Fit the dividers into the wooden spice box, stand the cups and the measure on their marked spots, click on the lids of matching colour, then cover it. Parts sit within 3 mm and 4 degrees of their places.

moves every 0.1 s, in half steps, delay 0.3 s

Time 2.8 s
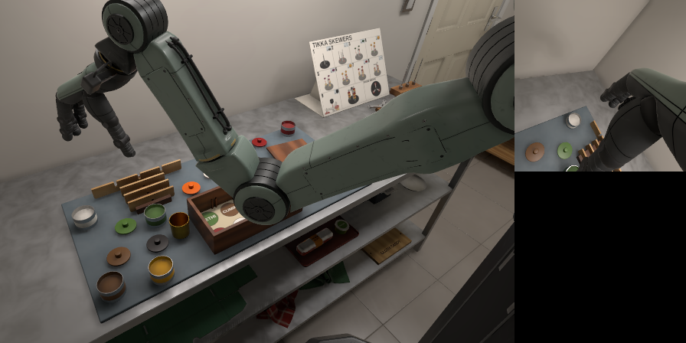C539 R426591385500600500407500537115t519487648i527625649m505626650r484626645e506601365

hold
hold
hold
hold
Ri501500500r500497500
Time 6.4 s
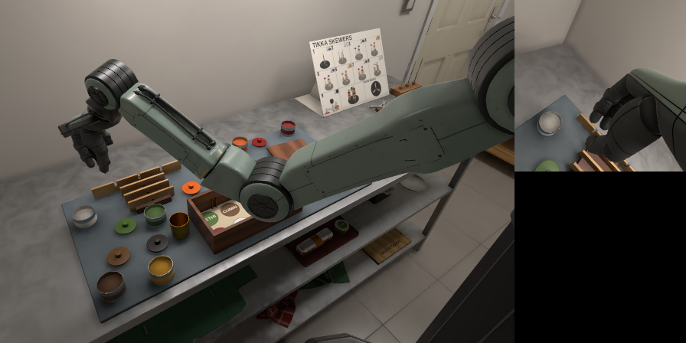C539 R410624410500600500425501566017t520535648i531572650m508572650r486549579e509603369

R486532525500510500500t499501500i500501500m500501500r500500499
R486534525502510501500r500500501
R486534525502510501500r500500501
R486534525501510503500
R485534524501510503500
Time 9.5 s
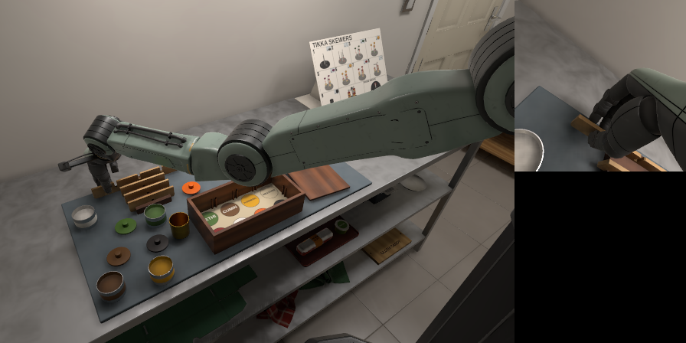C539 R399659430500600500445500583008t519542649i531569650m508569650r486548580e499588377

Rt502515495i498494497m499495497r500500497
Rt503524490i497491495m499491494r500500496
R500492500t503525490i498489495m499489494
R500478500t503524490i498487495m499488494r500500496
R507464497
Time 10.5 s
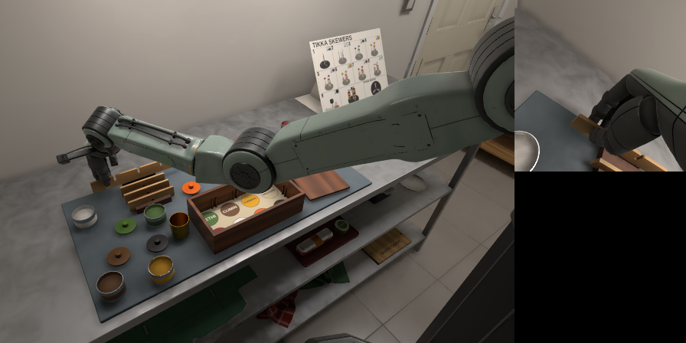C539 R401652429499600500445500584000t519546648i531565650m507566650r487548574e502593375

R565480477501500498500r500501497
R574480474502500497500
R582482472
R589484469r500502499
R594486468500500496500
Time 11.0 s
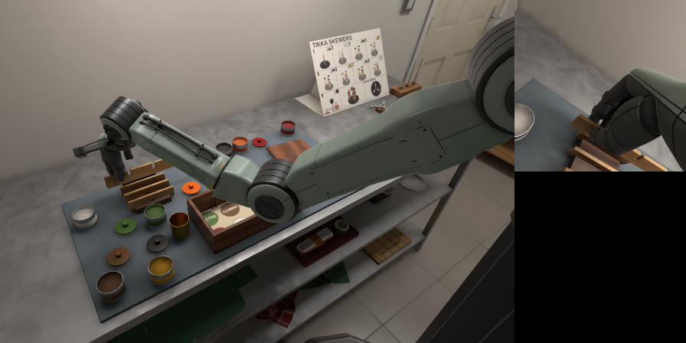C539 R415644424499600501445498584000t519546648i531565650m507566650r486550570e514608371

R597488468
R596490467502500497500
R596492467
R597494468500500496500
R597496468500500496500
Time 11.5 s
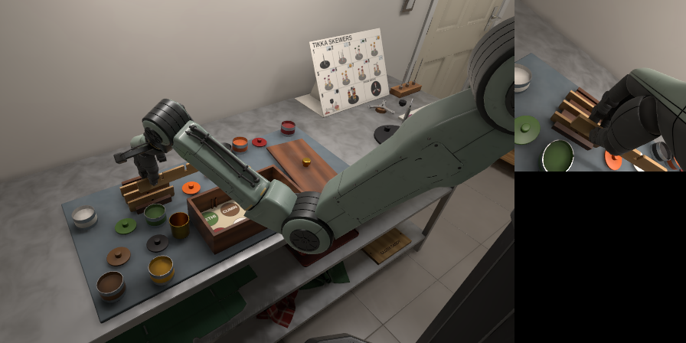C539 R437639416500600503445497583000t519546648i531565650m507566650r486552568e532622364

R596500467
R592506469502500497500
R580510473
R554514483
R530516491
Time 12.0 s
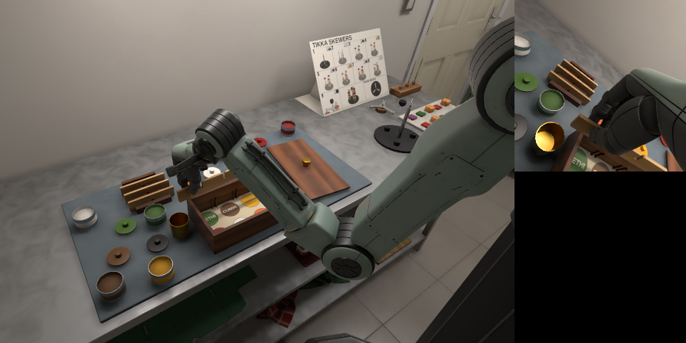C539 R464637407500600505445496583000t519546648i531565650m507566650r486552568e552631356

hold
R503504499499500497500
R500500500
hold
R500500500
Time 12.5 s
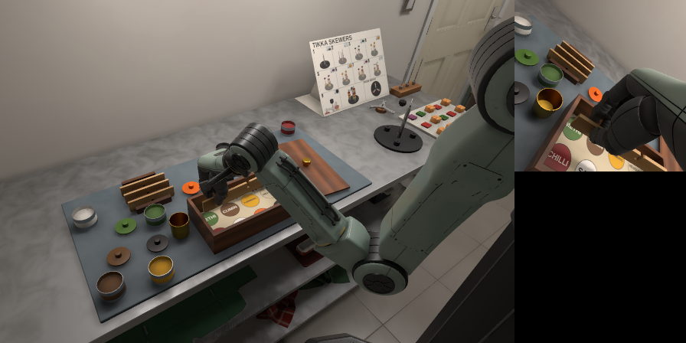C539 R480640401501600506445496583000t519546648i531565650m507566650r486552568e565634351

R500504500502502501500
R500508500505504503500
R502508501505504503500
R500506500505502503500
R498510499i496487495
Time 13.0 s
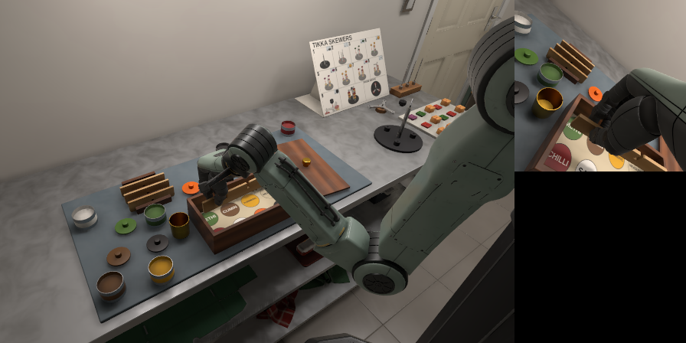C539 R480641402501600506446495584000t519546648i531565650m507566650r486552568e565634351

R497514498
R497516498499502502500
R498516499
R500520500498500503500
R502524501
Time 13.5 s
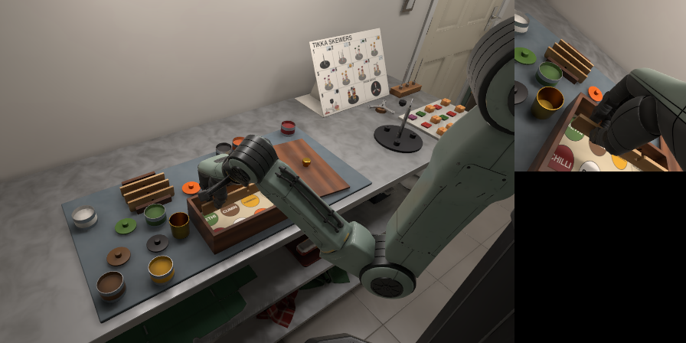C539 R479644401500600509447492584000t519546648i530565650m507566650r486552568e568635349

R503530499
R500526500
R498514499
hold
hold
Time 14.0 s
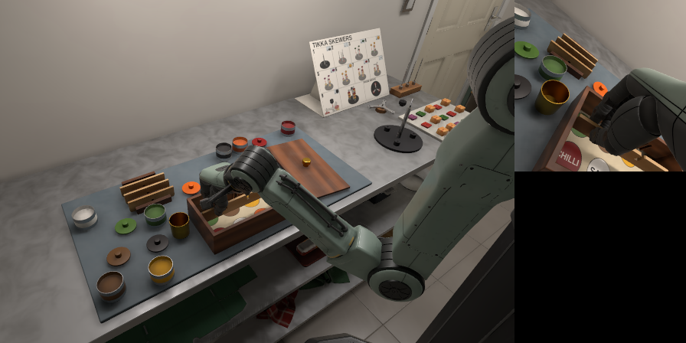C539 R480651401498600508448492585000t519546648i530565650m507566650r486552568e572635348

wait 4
R499510497
R499520497
R498526499
R500528500
R500524500
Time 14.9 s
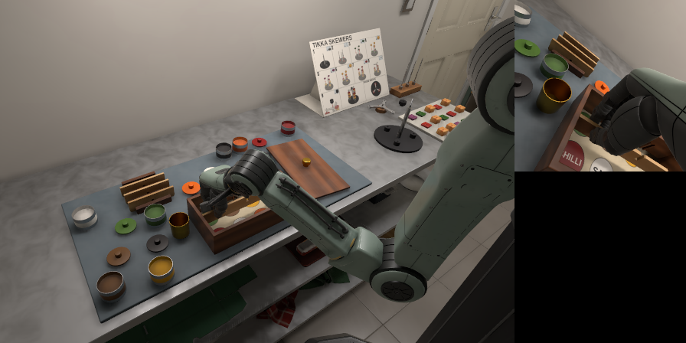C539 R479653401498600508448492585000t519546648i530565650m507566650r486552568e573635348

R500518500
R500510500
hold
hold
Rt501512496i499493497m500494497
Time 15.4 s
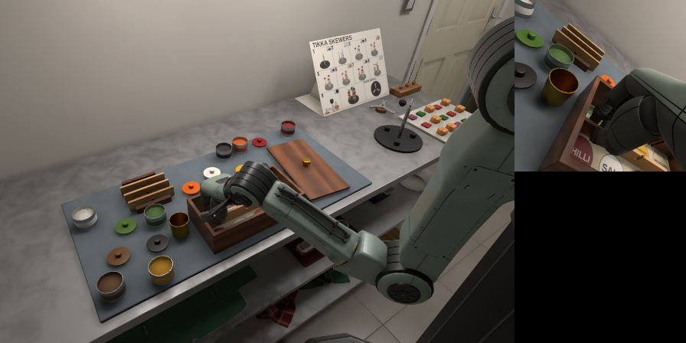C539 R479659401498600508447492585000t519546648i530565650m507566650r486552568e576635347

R500502500t501500500i500500501m500499500
Rt500499500i500501500m500501500
hold
Rt500500499i500501499m500501500
R501498498t500500499i500501500m500501500
R501486498t500496500i499505500m500505500
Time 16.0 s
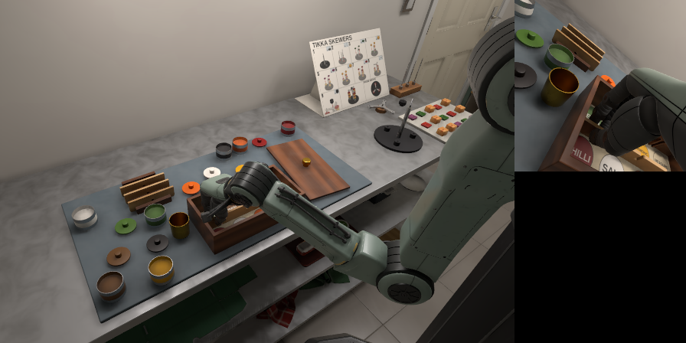C539 R479659401498600508448492585003t519544648i530566651m507567650r486552568e576635347

R499470502
R486448507501500498500t500497500m500504499r500500501
R470434516502500494500i501503500r500498505
R444444531503500488500t501500501r500499506
R422464543505498482500t501500501i501501500r500499506
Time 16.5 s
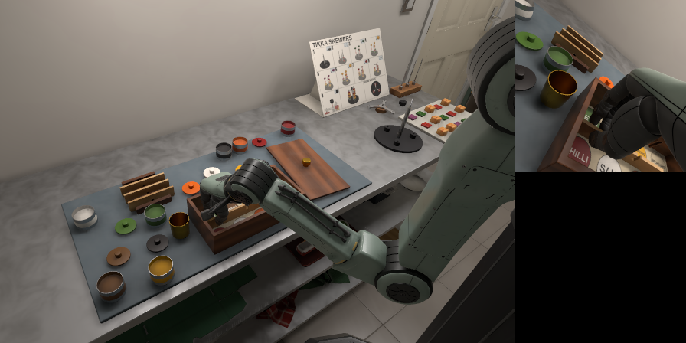C539 R479656401498600508448492585010t518541648i529570650m507571650r486552568e575635347

R411482545506498480500r500499506
R410494547508500481500m501500501r500498505
R414504544508500484500r500498504
R418512542508498484500
R423522541507498485500m500499500r500500502
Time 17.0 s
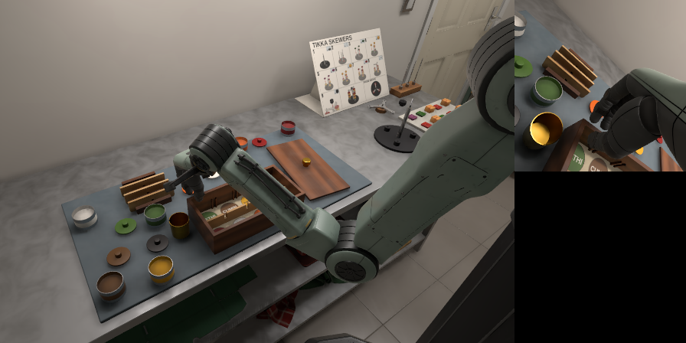C539 R463644410510599511446496584014t519540649i530572650m507573649r486550575e549630356

R430530538506498487500r500500501
R448530528505498492500
R469528515505498496500
R486520507
hold
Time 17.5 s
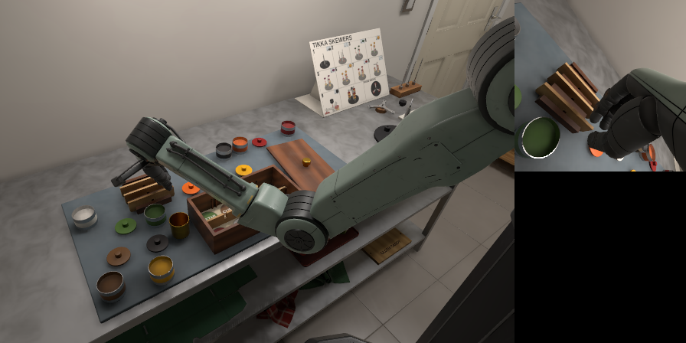C539 R442648423527595517445501584013t519540649i530572650m508572650r486549580e525618364

hold
hold
hold
R500502500
R500510500
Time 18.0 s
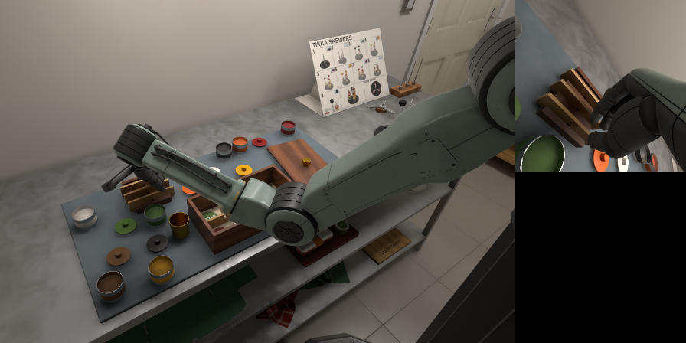C539 R438652425529594519445500583013t519540649i530572650m508572650r486549580e521615365

R503518499
R503522499
R500524500
R500522500
R500518500
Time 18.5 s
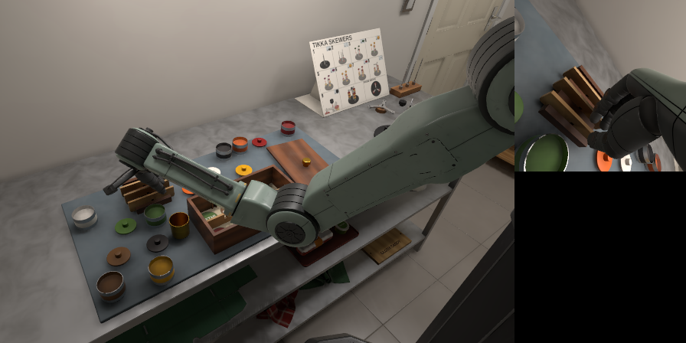C539 R438654425528594519445500583013t519540649i530572650m508572650r486549580e522616365

hold
Rt500502500i501499500m500498500
Rt500505500i501495500m500495500
Rt500505500
Rt500505500i500496500m500496500
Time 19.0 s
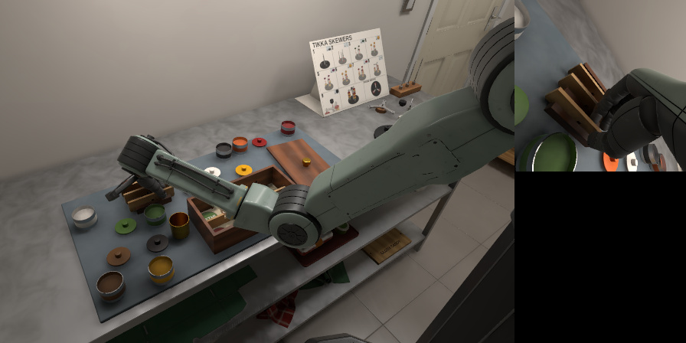C539 R438658425528594520444499583012t519540649i530571650m508571650r486549580e523616364

Rt500501500i500501500m500496500
Rt501508498i499497499m500497499r500500499
Rt502516494i498493497m500494497r500500496
Rt503523491i498490496m499492495
Rr500500496
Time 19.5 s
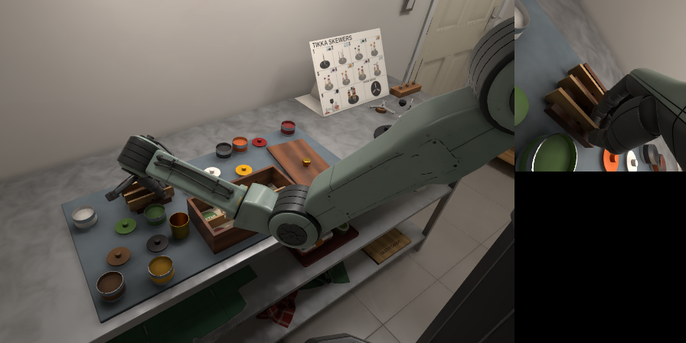C539 R438658425528594520444499583004t519543649i531566650m508566650r486549580e523616364

R501496498t502521492i498490496m499491495r500500497
R503478499r500500497
R508448498498492499500t502517494i498491497m500492496r500500497
R519430493500482500500t502514495i499493497m500493497r500501497
R534440488499468502500t502515495i499492497r500501497
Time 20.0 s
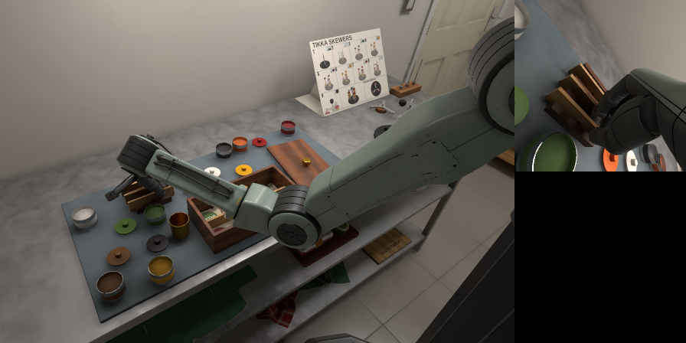C539 R438657425528594519444500583000t519546648i530565649m507566649r487549574e523616364

R546458484499458502500t502517494i498491497m500492497r500501497
R551470483499450502500t502521492i498490496m499490495r500501497
R557478482499442502500
R562484481499438502500i498490496r500501498
R565490480499438502500r500501499
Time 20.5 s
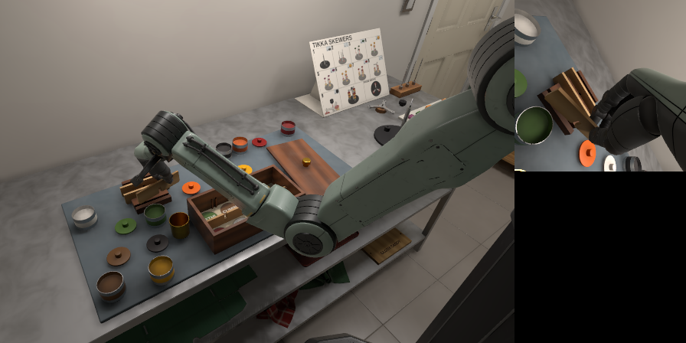C539 R446643422520594526424499565001t519546648i531565650m508566649r486550570e531622363

R565494480497438501500
R565496480497436501500
R564498482497436501500
R564500482496438500500
R561502483496440500500
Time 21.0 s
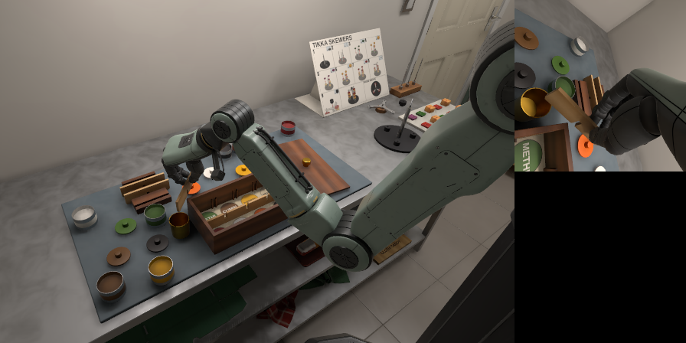C539 R462639417501595532401497511000t519546648i531565649m507566649r486551567e552630361

R557504485496442500500
R548504488496452500500
R533504493497466498500
R517504496497480498500
R506502499
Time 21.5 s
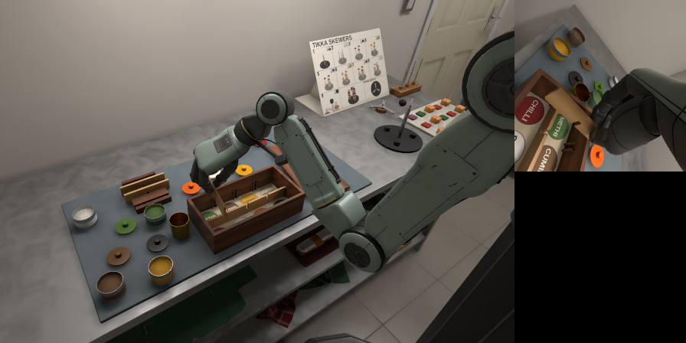C539 R478639411482595526411496455000t519546648i531565649m507566649r486551567e562632363

Rt501515495i498493498m500493497r500501500
Rt501514495
hold
R500502500
R501506498497502501500
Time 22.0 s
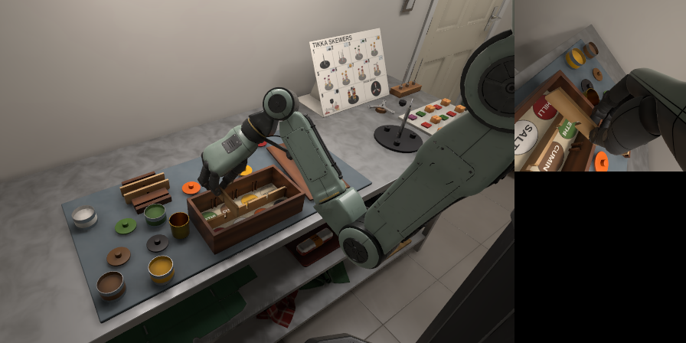C539 R481640410480595522417495444001t519546648i530565650m508566649r486552567e563632365

R503510499496502500500
R502512501
R499514502
R499518502502500501500
R500522500505500503500
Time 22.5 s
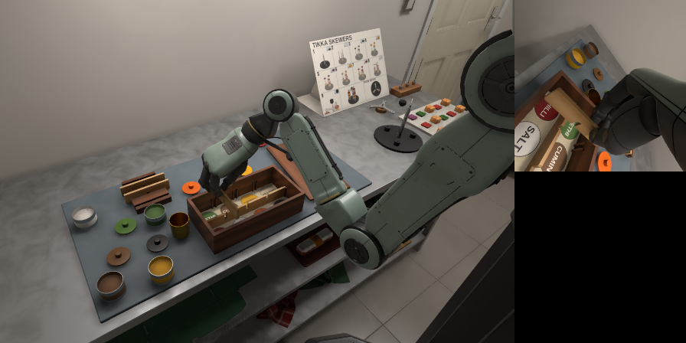C539 R481641410480596520416494445001t519545648i530565650m508566649r486552567e563632364

R501526498507500504500
R503524499507500504500t501516495i499492497
Rt501515495i499493497
R500502500
hold
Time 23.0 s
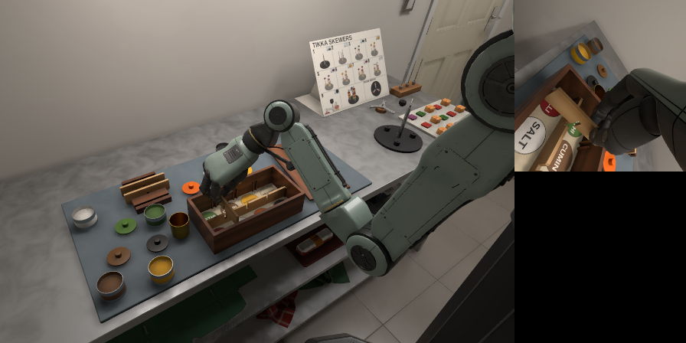C539 R481647410478595524417495445001t519545648i530565650m508566649r486552567e566633361

hold
R498500499
R498502499
R498512499
R500522500
R499532502
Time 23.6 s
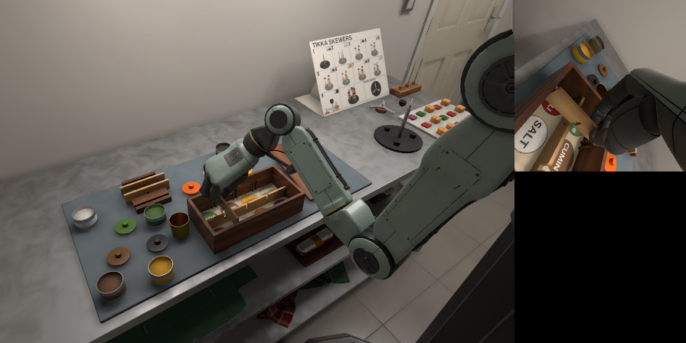C539 R481648410478594525417494445001t519545649i531565650m508566649r486552567e567634360

R500536500
R500534500
R500528500
R500516500
hold
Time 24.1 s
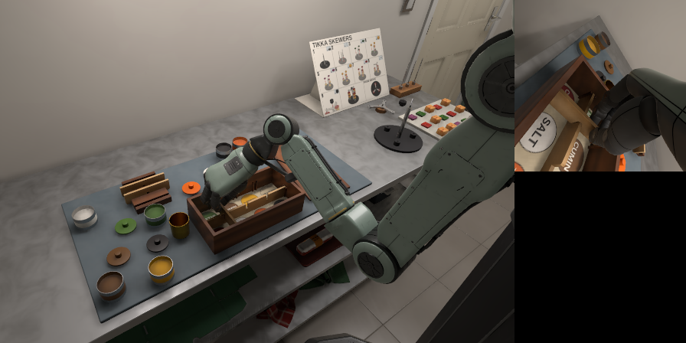C539 R481656410478594524417494445001t519545649i531565650m508566649r486552567e569634358

Rt501517494i499492497
Rt502519494i498491497m499491496
Rt501515495i499493498m499493497
Rt500505498i499498499m500498499
R500502500t500499500i500501500m501500500
Rm500501500
Rt500499500i500501500m500501500
Ri500501500m500501500
